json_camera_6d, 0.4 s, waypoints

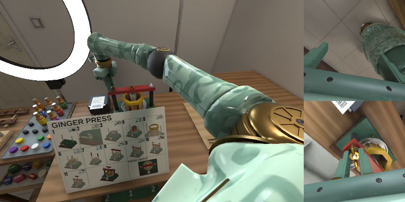R -211 -72 641, 0 74 67, 32 -64 70, 19. L -310 647 238, 1 75 66, 70 -47 53, 110. Base. Head -45 41. Camera 1423, 0 -75 -66
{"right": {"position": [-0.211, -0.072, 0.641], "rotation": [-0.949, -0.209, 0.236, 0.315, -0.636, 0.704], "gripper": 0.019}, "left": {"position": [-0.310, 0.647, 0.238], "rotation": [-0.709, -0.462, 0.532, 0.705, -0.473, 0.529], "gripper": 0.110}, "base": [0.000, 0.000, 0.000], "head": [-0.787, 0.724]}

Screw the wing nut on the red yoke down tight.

{"right": {"position": [-0.211, -0.071, 0.640], "rotation": [-0.468, -0.591, 0.657, 0.884, -0.312, 0.349], "gripper": 0.000}, "left": {"position": [-0.310, 0.647, 0.238], "rotation": [-0.709, -0.462, 0.532, 0.705, -0.473, 0.528], "gripper": 0.110}, "base": [0.000, 0.000, 0.000], "head": [-0.788, 0.724]}
